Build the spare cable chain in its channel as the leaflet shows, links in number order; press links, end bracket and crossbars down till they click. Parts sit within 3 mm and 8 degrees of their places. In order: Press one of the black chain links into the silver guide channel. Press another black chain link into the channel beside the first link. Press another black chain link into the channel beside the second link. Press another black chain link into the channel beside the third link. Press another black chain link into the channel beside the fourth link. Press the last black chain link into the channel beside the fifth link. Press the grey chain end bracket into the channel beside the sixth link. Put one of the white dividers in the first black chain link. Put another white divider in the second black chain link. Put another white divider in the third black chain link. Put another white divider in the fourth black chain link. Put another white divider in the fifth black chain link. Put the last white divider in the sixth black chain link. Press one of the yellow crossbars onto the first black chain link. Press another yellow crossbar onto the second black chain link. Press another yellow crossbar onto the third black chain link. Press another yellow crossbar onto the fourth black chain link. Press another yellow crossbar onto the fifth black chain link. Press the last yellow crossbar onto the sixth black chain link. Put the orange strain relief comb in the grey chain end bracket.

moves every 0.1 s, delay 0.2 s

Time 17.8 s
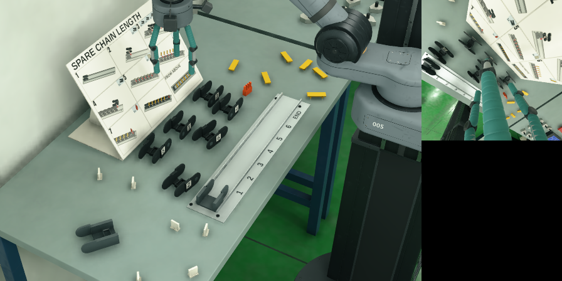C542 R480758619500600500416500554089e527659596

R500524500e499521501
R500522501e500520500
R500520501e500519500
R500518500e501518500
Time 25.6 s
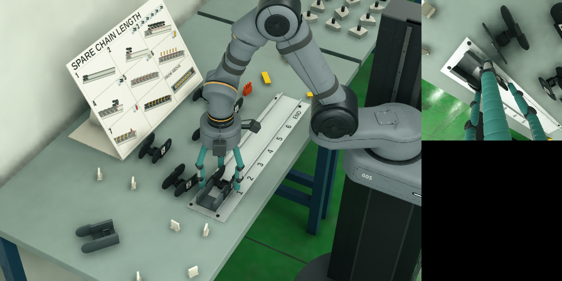C542 R509808563500600500416500554087e538683559

R467470502500502500500
R453487503500503499500
R447504504500503499500
R454511503500502500500
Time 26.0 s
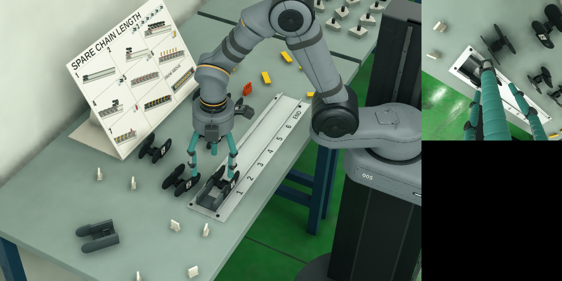C542 R502795563500600500417500555090e544680559

R466510502500501501500
R482505501500501502500
R494502501
hold
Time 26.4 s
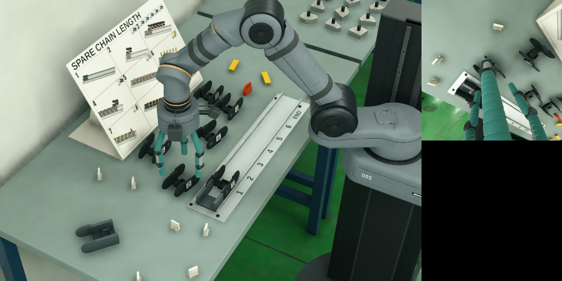C542 R483798564502600500419501558090e529689560

hold
R500507500
R500514500500500501500
R500518500
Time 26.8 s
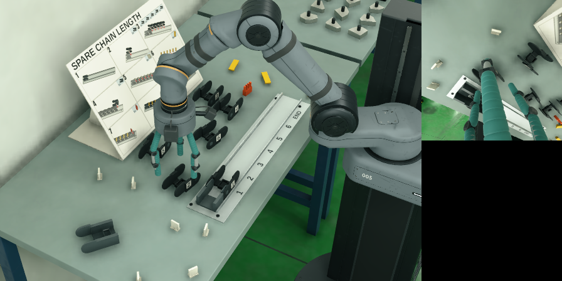C542 R482798565500600500419500558090e529689560

R500518500
R500514500
R500509500500500500476
R500504500
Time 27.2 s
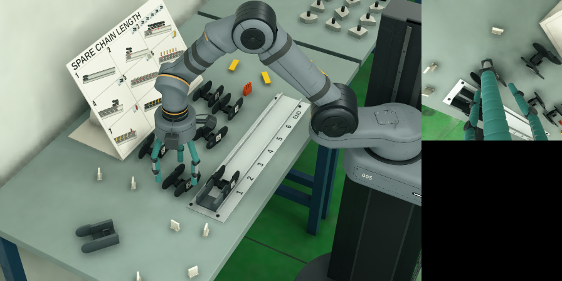C542 R482805565500600500419500559090e526692560

hold
hold
hold
hold
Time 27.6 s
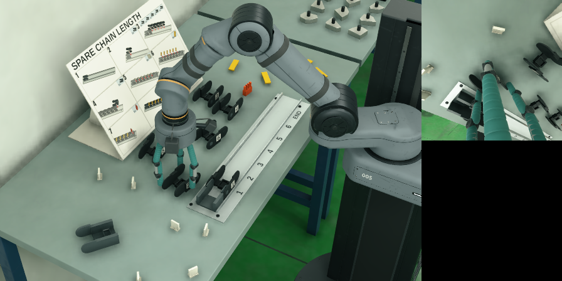C542 R482808565500600500419500559077e524693561

hold
hold
R500498500
R500488500
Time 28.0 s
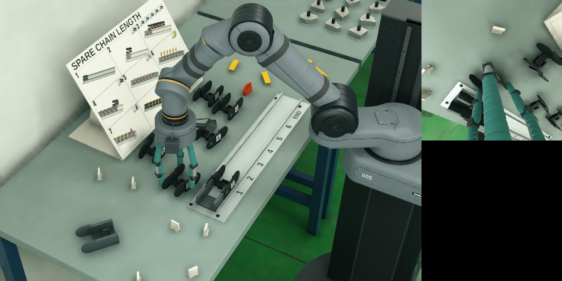C542 R482808565500600500419500559075e525693561

R501476500500502500500
R503467500500512500500
R506465501500524500500
R511472502500533499500
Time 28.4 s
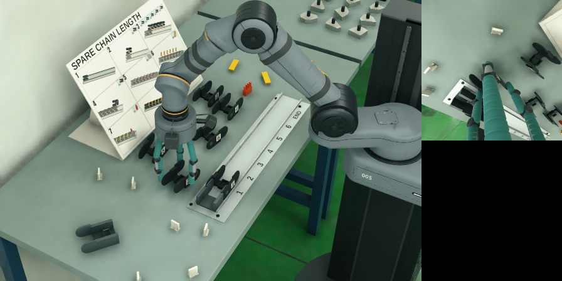C542 R482802565499600500420499559075e527690560

R516482504499540499500
R519491504499542500500
R520495504500542500500
R520498504500542499500
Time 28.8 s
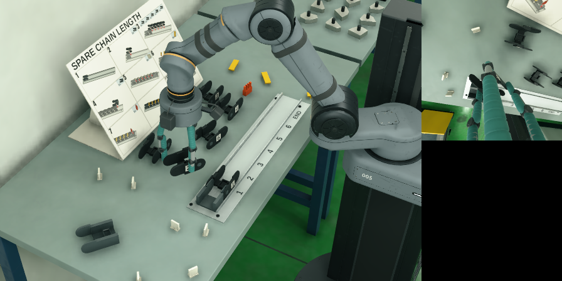C542 R486790566499600500456500590075e536684559

R519500504500542499500
R519502504500542499500
R519503504500542499500
R518503503500542500500
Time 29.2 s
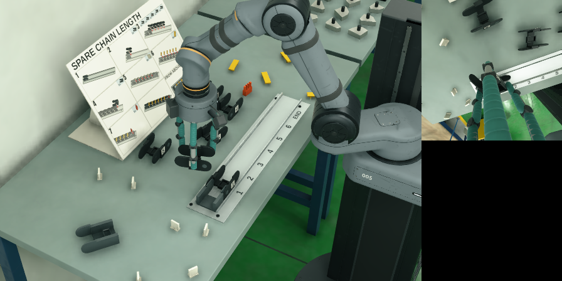C542 R495789568499600500519500598075e543681557

R518503503500542500500
R518504504500542499500
R518505504500542499500
R520505504500543500500
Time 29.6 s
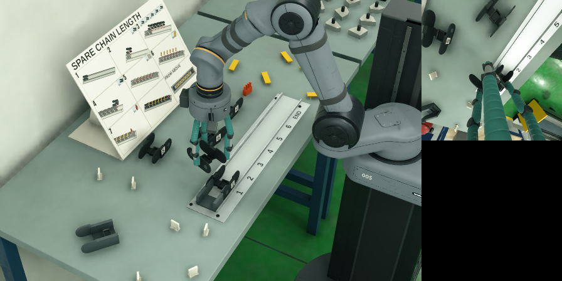C542 R503790569499600500575501566075e548679555

R521505504501542500500
R522505504501541499500
R521506504500539499500
R518506504500531500500
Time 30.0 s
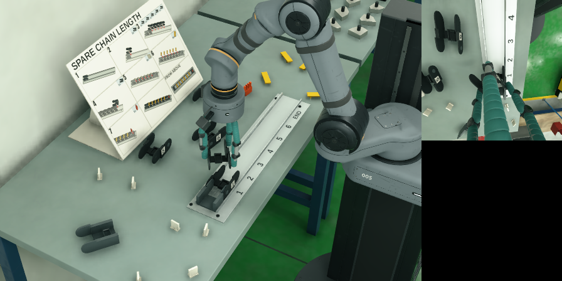C542 R512793571499600500600501507075e552678554

R513504503500521500500
R508503501500512499500
R504502501501506499500
hold
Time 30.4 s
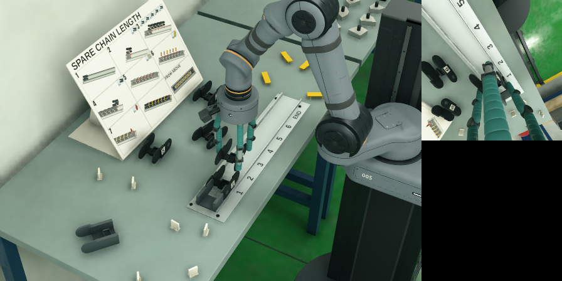C542 R520795573499600500592500461075e555678553

hold
hold
R500503499499500500500
R501506499
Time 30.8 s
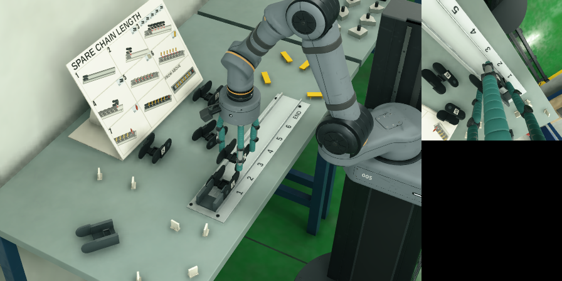C542 R521795573500600501590500456075e555678553

R501508500
R500510500
R500513500
R500516500
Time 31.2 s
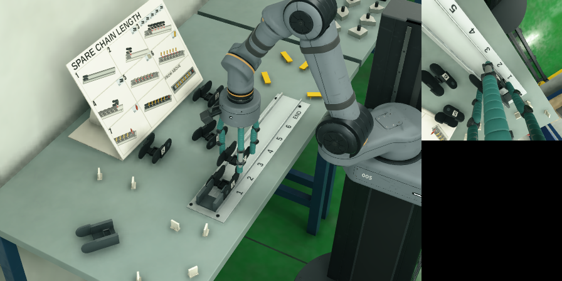C542 R521798573501600500590499456075e554679554

R500514500
R500512500
R500510499
R500510500
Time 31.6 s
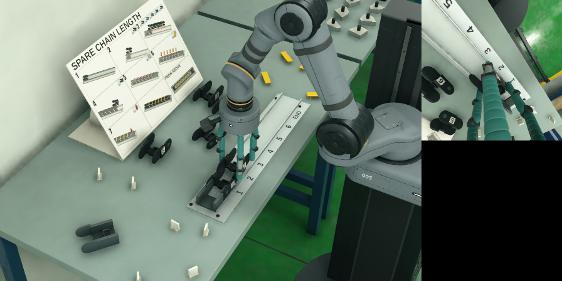C542 R521804573500600500590500456075e549681556

R500508500
R500510500
R501510500
hold
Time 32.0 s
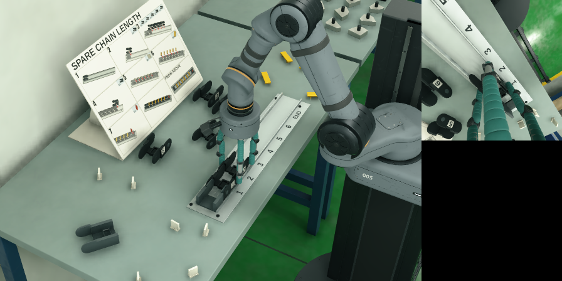C542 R521807573500600500590500456075e547683558

R501506500
R501502500500501499512
hold
hold
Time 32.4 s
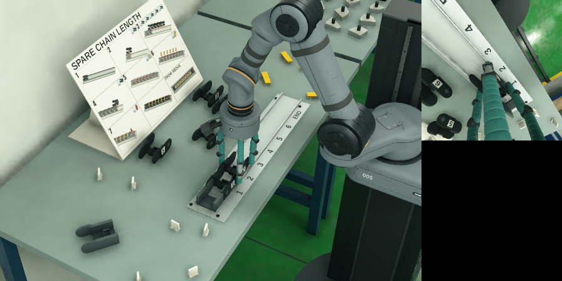C542 R521807573499600500590500456075e547683557

R500499500
hold
hold
hold
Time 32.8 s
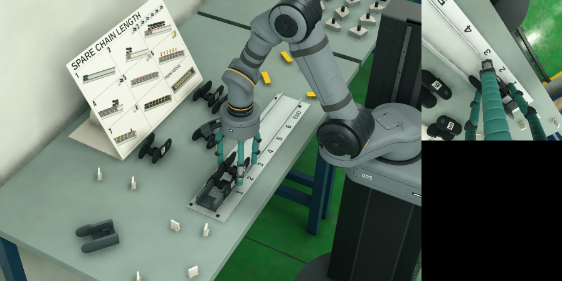C542 R521807573500600500589500455087e547683558

R499487500
R499473503500500500503
R497467518
R493469535
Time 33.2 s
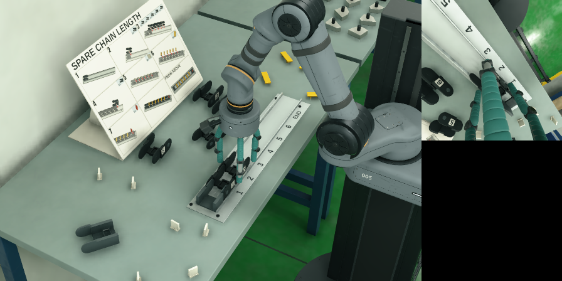C542 R521803573500600500589500455087e549682556

R489479549
R487491557500501499500
R487499559e485509544
R487502560500501500500
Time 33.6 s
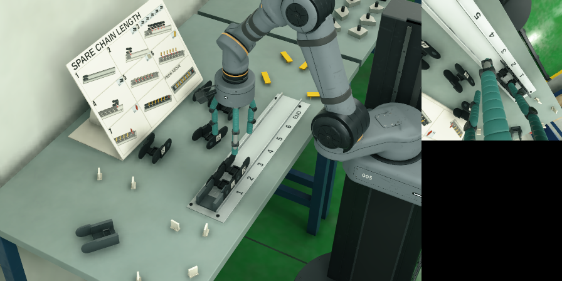C542 R517792589500600500589500455090e553679561

R487504561500501501500
R487506559
R487506558501501501500
R487507558
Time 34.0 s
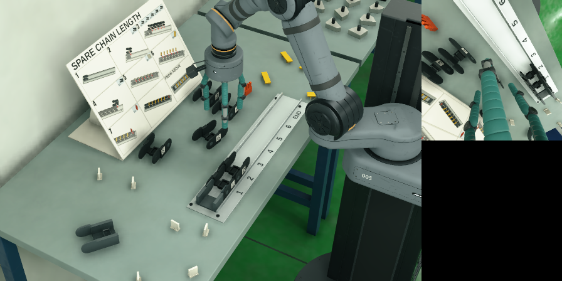C542 R511793615501600500589499454090e546684580

R487507559501501501500
R487507556
R490506546
R492505533501501501500
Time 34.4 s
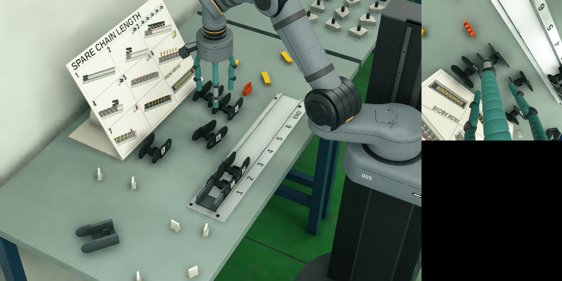C542 R505796641501600500588499452090e541694600

R496503517
R498501505
hold
hold
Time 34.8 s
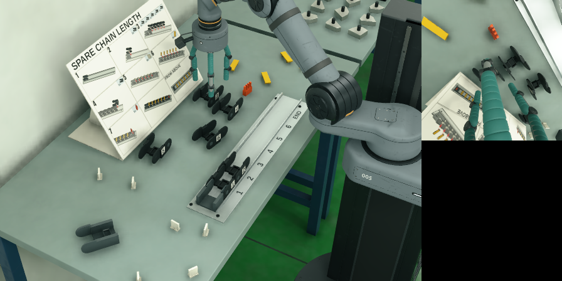C542 R503798653501600500588499452090e538702612

R501507499500500501500
R502514499
R502518500
R501518500
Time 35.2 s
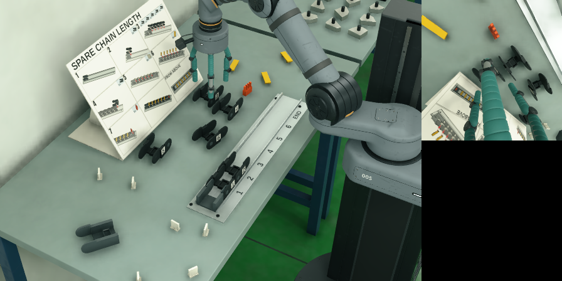C542 R503800652500600500588500452090e538702611

R500514500
R500509500
R500504500
hold
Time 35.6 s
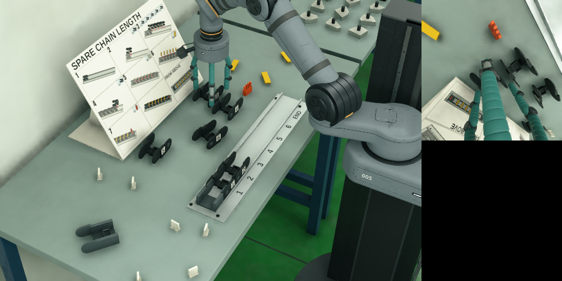C542 R503807652500600500588500452090e537705613

hold
R500500500500500501476
hold
hold
hold
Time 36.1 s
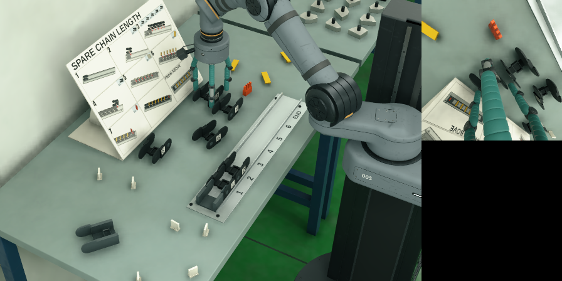C542 R503807652499600500588501452089e537705613

hold
hold
hold
hold
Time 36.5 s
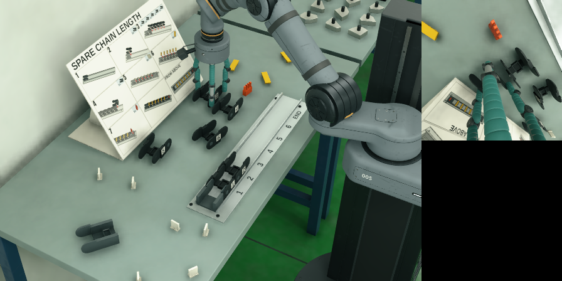C542 R503807652499600500588501452075e537705613

R500498500
R500488500
R501476499
R503464493
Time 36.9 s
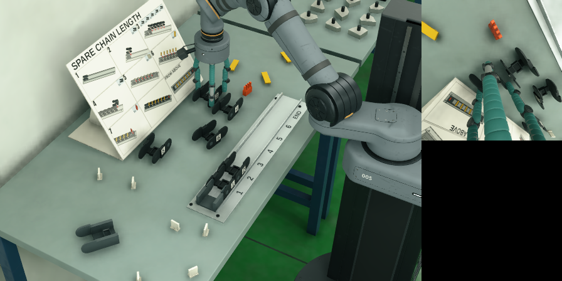C542 R503807652499600500588501452075e537705613

R507459483500500499500
R512469467500499499500
R517485453
R519495447500499499500
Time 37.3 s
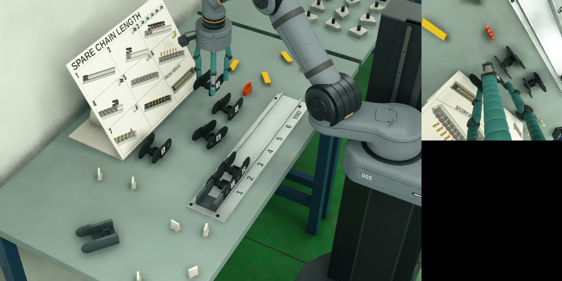C542 R505793649499600501588502452075e541696607

R520500446
R520504446499498498500
R520506447
R519507447499499499500
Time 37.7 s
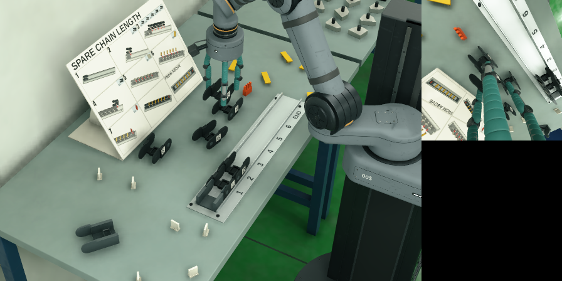C542 R513789627498600502588502453075e548685588

R519507447
R520508447499498499500
R519508450
R514507462
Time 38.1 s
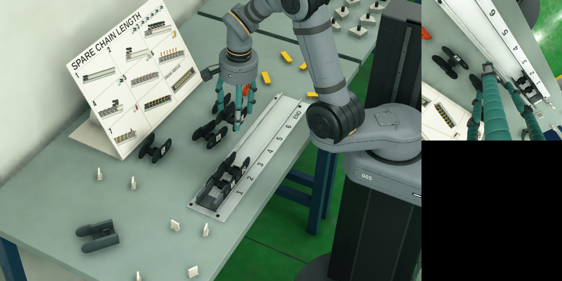C542 R521792604499600501589502455075e554680572

R509506475
R505504487
R502502494
hold
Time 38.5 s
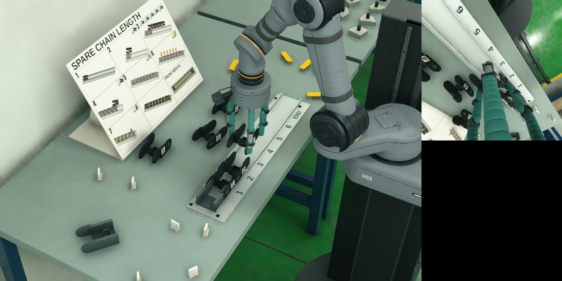C542 R528795587499600501590501456075e558677561

hold
hold
R500506500
R500513500
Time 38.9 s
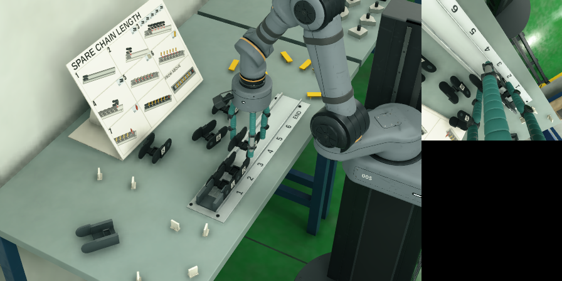C542 R528796586500600500590500456075e558677560

R499516500501499501500
R499516500
R500515499500500500500
R500512500
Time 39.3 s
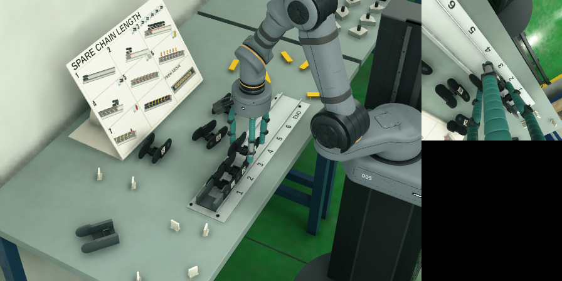C542 R528801586499600501590501457075e555679563

R500510500
R501510500
R501509500
R501511500
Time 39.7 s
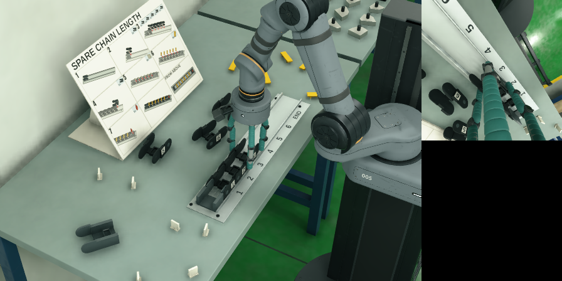C542 R528806586499600501590501456075e551681566

hold
R500510500
R500506500
R500503500500500499512
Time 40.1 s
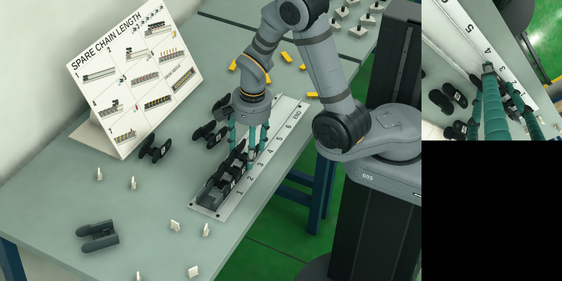C542 R528807586498600501590502457075e551682566

R500502500
hold
R500499500
hold
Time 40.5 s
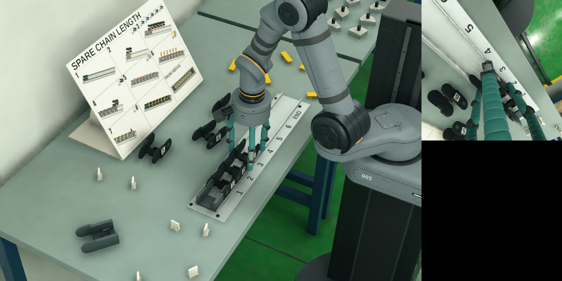C542 R528807586499600500590501456085e551682566

hold
R500500500
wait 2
R500487500
R499474503500500500503
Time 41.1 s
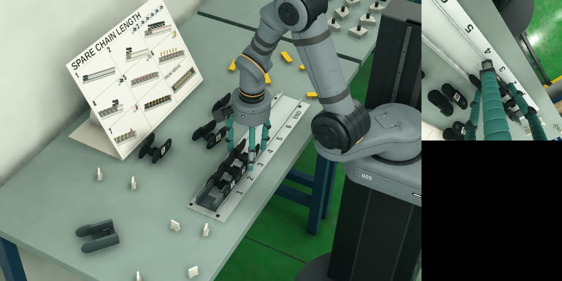C542 R528807586499600501590501457087e551682566

R497467516500501500503
R494468532
R491480546500501499500
R489494555500502499500
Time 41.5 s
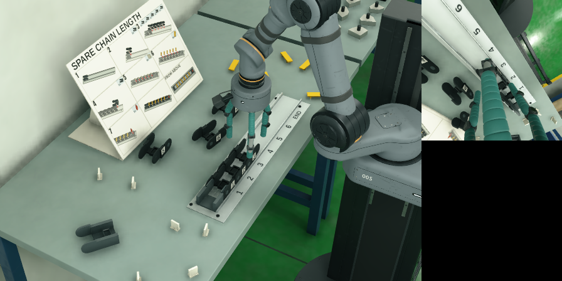C542 R527796590499600501590501456090e556678563

R489504558
R489508558500502500500
R489509557500502500500
R489509555
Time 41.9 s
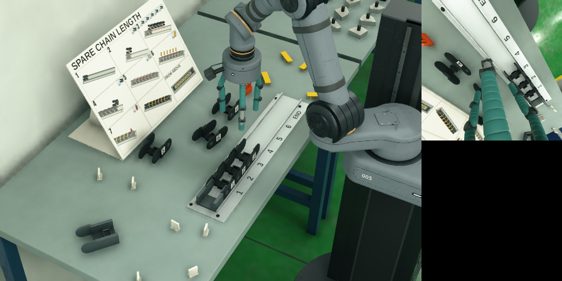C542 R522794614500600500589500454090e553681577

R491509545501501501500
R494507532501501501500
R497503516
R499501505
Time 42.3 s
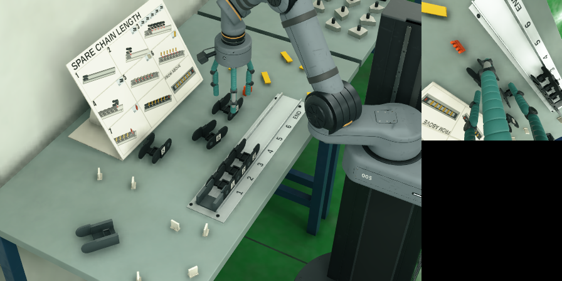C542 R518797635501600500588499452090e547689595

hold
hold
R500507500
R501514499
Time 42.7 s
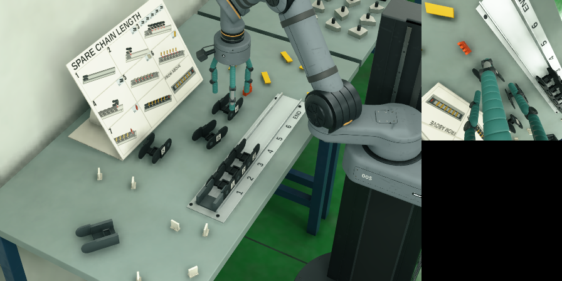C542 R518798638501600500588500452090e546691599

R501518499500501501500
R500518500
R500514500
R500509499
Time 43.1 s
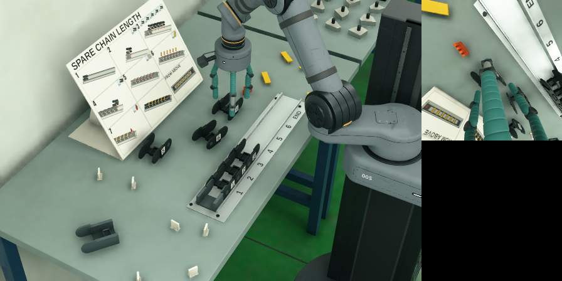C542 R518804637500600500587500451090e546693600

R500504500
R500501500
hold
R500500500500500500476
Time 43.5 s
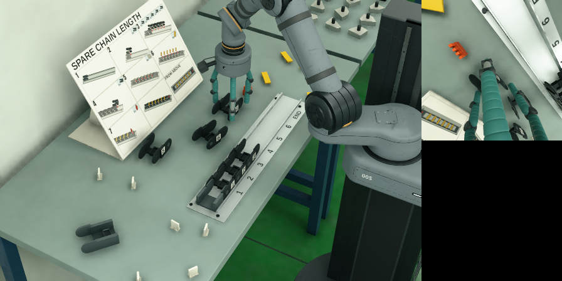C542 R518808637500600500587501451090e544695601

hold
R500500500
hold
hold
hold
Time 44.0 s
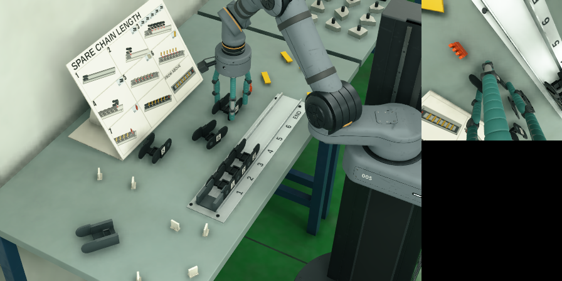C542 R518808637500600500587501451076e544695601

hold
hold
R500499500
R500489500
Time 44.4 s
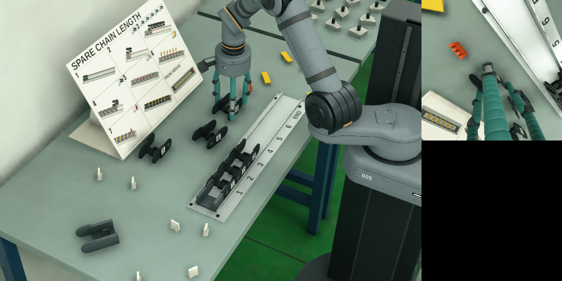C542 R518807637500600500587501451075e544695601

R500477499
R502464495500499500500
R505459488
R512469473499499499500
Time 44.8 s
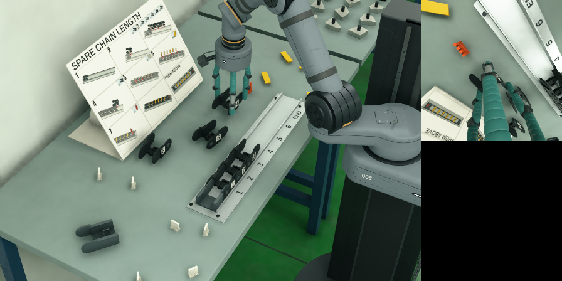C542 R518801637499600501587501451075e546692599

R518484459499499499500
R521498452500498499500
R522506450
R522510452499498499500
